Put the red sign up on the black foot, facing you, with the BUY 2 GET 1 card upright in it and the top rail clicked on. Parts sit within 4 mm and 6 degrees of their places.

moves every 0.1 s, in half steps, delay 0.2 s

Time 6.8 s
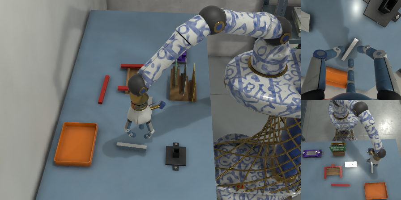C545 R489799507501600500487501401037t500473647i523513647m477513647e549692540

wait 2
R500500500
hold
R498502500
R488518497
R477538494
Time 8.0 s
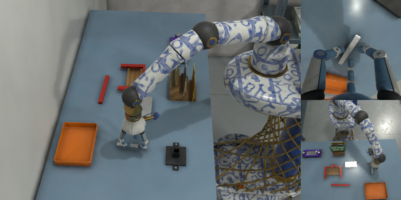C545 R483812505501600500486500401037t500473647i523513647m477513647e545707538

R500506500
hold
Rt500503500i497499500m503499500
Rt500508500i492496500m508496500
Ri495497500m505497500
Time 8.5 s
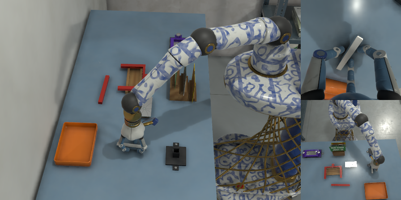C545 R483817504500600500486500401037t500473647i523513647m477513647e544712537

Rt500504499i494496498m506496498
Rt500501500i498499500m502498500
Rt500502499i498499499m502499499
Rt500506498i496497498m504497498
Rt500508497i492495496m508495496
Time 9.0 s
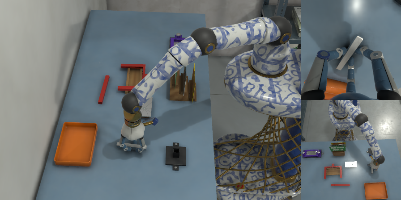C545 R483817504500600500486500401023t500479646i516510646m484510646e544712537

R500498500
R500492500
R500482500i498496498m502496498
R500472500i500496499m500496499
R500464500
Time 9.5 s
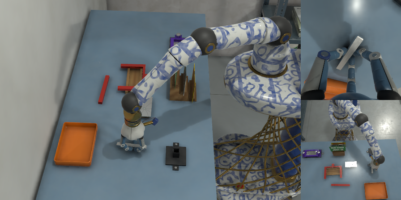C545 R483816504500600500486500401015t500481646i510509644m490509644e544711537

R500466500
R500474502
R500484500t500507497i501495500m499495500
hold
hold
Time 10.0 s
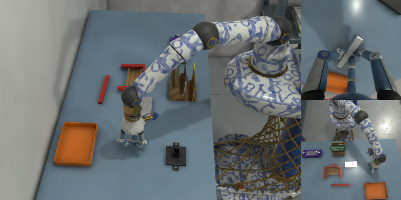C545 R483808504500600500486500401015t500481646i510509644m490508644e545705538

hold
R500518502
R500534502
R500538500e497528490
R500530500t500506498i499496499m499497500
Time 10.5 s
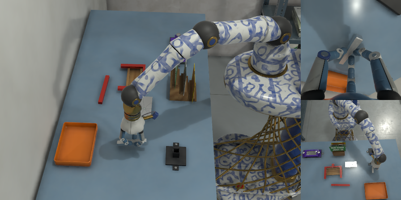C545 R483809504500600500486500401015t500481646i511508645m489508645e545706538

R500518500t500501500i500499500m501499500
R500508500t500498501i500501500m500501500
Rt500497501i501502500m499501500
Rt500497500i502501500m498501500
Rt500497500i503501500m497501500
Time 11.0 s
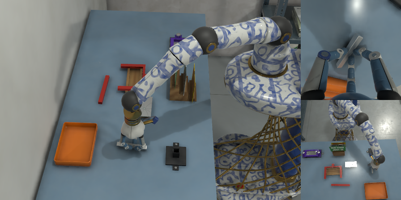C545 R483815504500600500486500401015t500481646i512508645m489508645e544711536

Rt500495500i507503501m493503501
Rt500494500i510503502m490503501
Rt500495500i510503502m489503502
Rt500499500i505501501m494501501
Rt500502500i501500500m499500500
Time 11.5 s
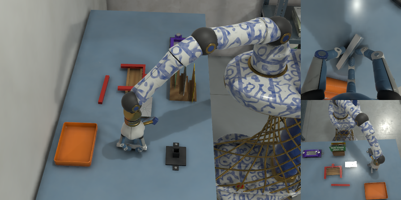C545 R483816504500600500486500401028t500475646i517511645m483511645e544711536

Ri499500500m501500500
hold
hold
hold
R500504500
R500508498t500502500i498499500m502499500
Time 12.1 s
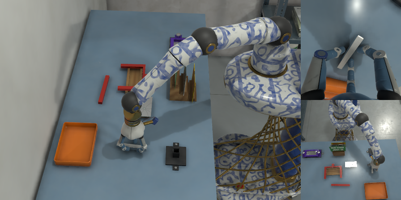C545 R483816504500600500486500401034t500475646i522513646m478513646e544711536

Rt500508500i493496500m507496500
Rt500501500i498499500m501499500
Rt500505498i494496497m506496497
R500500500t500500501i497498500m503498500
Rt500499501
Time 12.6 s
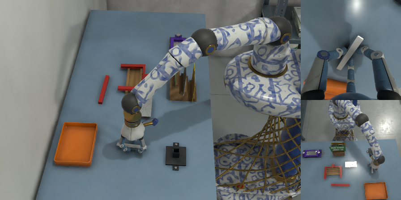C545 R483817504500600500486500401026t500479646i518511646m482511646e544712536

Rm497502501
Rt500503499i499499500m501499500
Rt500508497i494496497m507496497
Rt500512495i489493494m513493494
Rt500512495i488492493m512492493
Rt500512495m507493495
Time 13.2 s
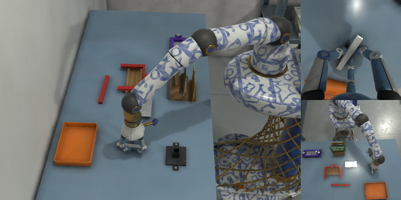C545 R483817504500600500486500401021t500480647i514509646m485509646e544712536

R500498500t500513495i497493497m502493498
R500490500t500512495i496494497m504494497
R500482500
R500472500
R500464500
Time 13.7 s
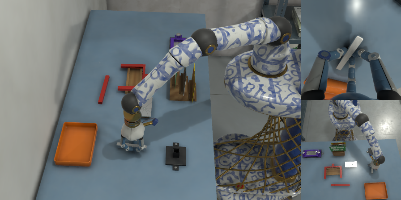C545 R483816504500600500486500401011t500481647i507508643m493508643e544712536

R500466500
R500474500
hold
R500496500
hold
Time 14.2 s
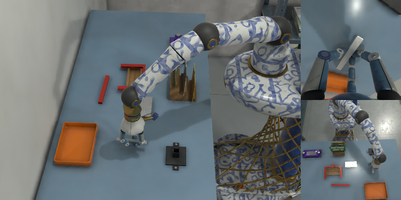C545 R483809504500600500486500401011t500481647i507508643m493508643e545706537

hold
R506484499499512506500
R514472499495526515500
R522464500492538523500
R530464499488548525500
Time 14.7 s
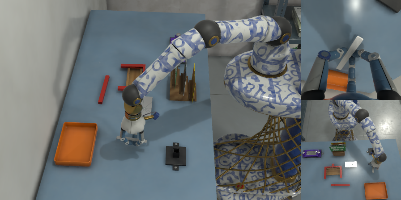C545 R483806504496600499480499402011t500481647i507508643m493508643e546703537

R534466497485552528500
R536472497483554528500
R536476497478554526500
R536478495476552526500
R536482497474550525500
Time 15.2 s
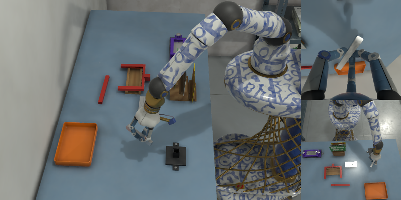C545 R491798503471595493441476423011t500481647i507508643m493508643e560683532

R538484494472550525500
R536486495468550525500
R534488495466548525500
R534492497464546524500
R534492497464544524500e528498481
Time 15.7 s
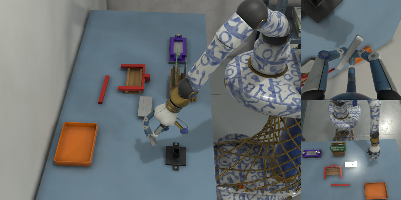C545 R500793501446583488423445467011t500481647i507508643m493508643e577674523

R534492495462542522500e519502484
R534494495458542522500e514508483
R532496495456540524500e508516481
R532496495456538524500
R530496495454536525500
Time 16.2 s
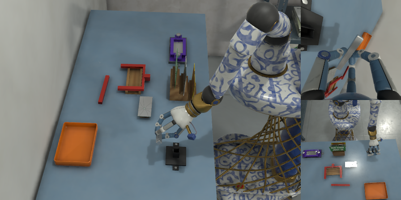C545 R508791500425565487434428522011t500481647i507508643m493508643e584674518

R529498493454534525500
R529500493452532525500
R527498493450528525500
R527498493448526527500
R527500493448524527500
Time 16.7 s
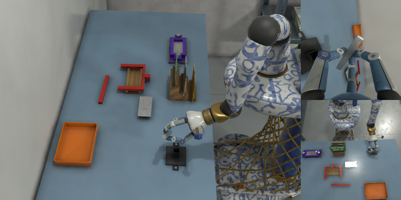C545 R516789499410542491464438570011t500481647i507508643m493508643e585682511

R525502494446522527500e510562463
R524502494447518529500e514564462
R524504494449514529500
R519506492454510526500
R512510495466506519500
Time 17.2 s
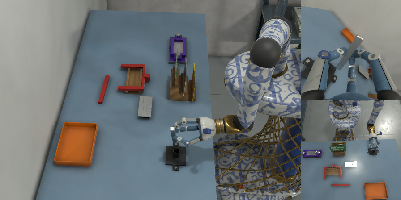C545 R523788498401515496493475597011t500481647i507508643m493508643e588696502

R508510497477504512500
R504506498487502507500
R502504500494500505500
hold
hold
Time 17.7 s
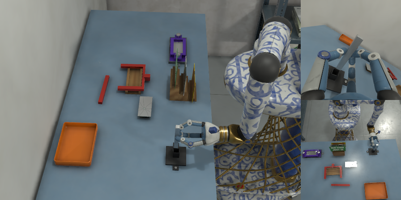C545 R526789497400501499499499600011t500481647i507508643m493508643e588707498

hold
R500510500
R502518500500502500500
R504516500
R504510498
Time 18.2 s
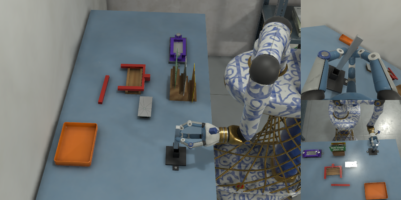C545 R526791497400500499499499600011t500481647i507508643m493508643e589709497

R502510500
R500512500
R498514500
R500516500
R500522500
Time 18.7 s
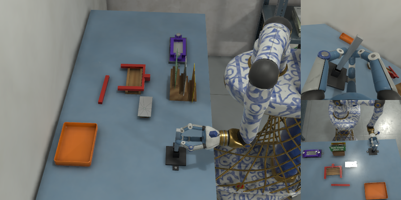C545 R526794497400500500500499600011t500481647i507508643m493508643e589713496

R500526500
R500524502
R500520500
R500518500
R500514500
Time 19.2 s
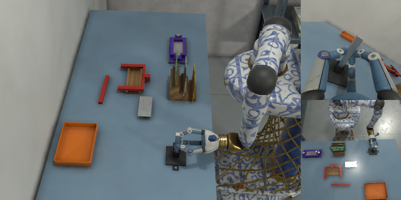C545 R526800497400500500500500600011t500481646i507508643m493508643e588719496

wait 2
Rt500508497i497495498m503495498
Rt500503499i499498499m501498499
Rt500499500i501500500m499500500
Rt500499500i501501500m499501500
Rt500498500i502501500m498501500
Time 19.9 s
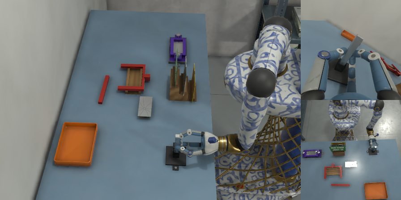C545 R526802497400500500500500600012t500480647i507509644m493509643e588721495

Rt500498500i502501500m497501500
Rt500495499i507503500m492503501
Rt500494500i511504502m489503503
Rt500496500i511503503m489503503
Ri508502502m492502502
